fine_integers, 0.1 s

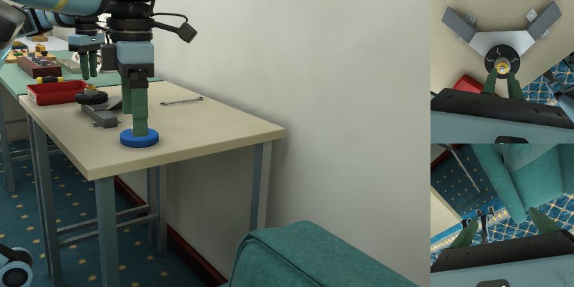R 394 -391 186, 0 0 -100, 0 -100 0, 110. L 357 302 123, 0 0 -100, -70 -71 0, 24. Base. Camera 304 -1033 380, 31 88 -35, 95 -32 3
39350,-39147,18573,-31414,3,-5,11000,35744,30215,12265,-29003,11955,-3,2353,0,0,0

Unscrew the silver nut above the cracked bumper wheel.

39350,-39147,18568,-31417,5,0,11000,35819,30148,11665,-29009,11932,-2,2353,-2,1,-2
